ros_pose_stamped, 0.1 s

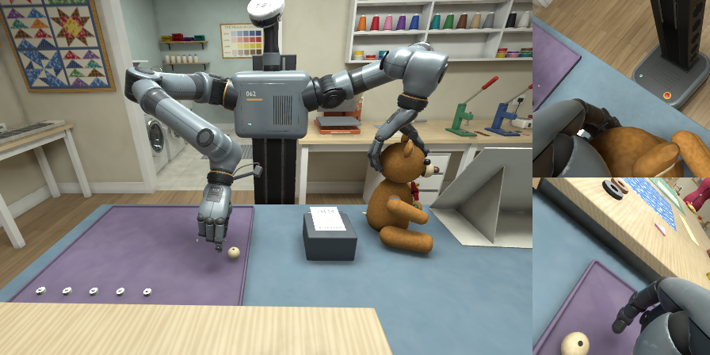R 599 -79 63, -1 -8 -100, 100 -5 0, 20, tips 17 22 123, 26 73 124, 6 44 74, -13 40 66. L 413 379 223, 4 43 -90, 18 89 43, 96, tips 17 14 121, 29 -103 124, 6 -106 124, -17 -98 121. Base. Camera 1102 101 469, -90 -11 -42, -11 99 -2
right_pose: {position: {x: 0.5989, y: -0.0794, z: 0.0630}, orientation: {x: 0.722, y: 0.690, z: -0.029, w: 0.027}}
right_gripper: {position: 0.0200}
right_thumb: {thumb_x: 0.0172, thumb_y: 0.0221, thumb_z: 0.1225}
right_index: {index_x: 0.0259, index_y: 0.0731, index_z: 0.1243}
right_middle: {middle_x: 0.0056, middle_y: 0.0441, middle_z: 0.0741}
right_ring: {ring_x: -0.0131, ring_y: 0.0401, ring_z: 0.0656}
left_pose: {position: {x: 0.4128, y: 0.3788, z: 0.2231}, orientation: {x: 0.093, y: 0.971, z: 0.219, w: 0.002}}
left_gripper: {position: 0.0960}
left_thumb: {thumb_x: 0.0169, thumb_y: 0.0135, thumb_z: 0.1213}
left_index: {index_x: 0.0287, index_y: -0.1028, index_z: 0.1236}
left_middle: {middle_x: 0.0056, middle_y: -0.1063, middle_z: 0.1237}
left_ring: {ring_x: -0.0172, ring_y: -0.0977, ring_z: 0.1210}
base: {forward: 0.0000, left: 0.0000, turn_left: 0.000}

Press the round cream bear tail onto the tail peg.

right_pose: {position: {x: 0.5979, y: -0.0818, z: 0.0608}, orientation: {x: 0.722, y: 0.690, z: 0.036, w: -0.041}}
right_gripper: {position: 0.0296}
right_thumb: {thumb_x: 0.0172, thumb_y: 0.0141, thumb_z: 0.1235}
right_index: {index_x: 0.0260, index_y: 0.0779, index_z: 0.1246}
right_middle: {middle_x: 0.0056, middle_y: 0.0438, middle_z: 0.0748}
right_ring: {ring_x: -0.0131, ring_y: 0.0401, ring_z: 0.0666}
left_pose: {position: {x: 0.4126, y: 0.3782, z: 0.2245}, orientation: {x: 0.093, y: 0.971, z: 0.220, w: 0.002}}
left_gripper: {position: 0.0868}
left_thumb: {thumb_x: 0.0180, thumb_y: -0.0333, thumb_z: 0.1225}
left_index: {index_x: 0.0247, index_y: -0.0645, index_z: 0.1247}
left_middle: {middle_x: 0.0036, middle_y: -0.0807, middle_z: 0.1236}
left_ring: {ring_x: -0.0142, ring_y: -0.0897, ring_z: 0.1220}
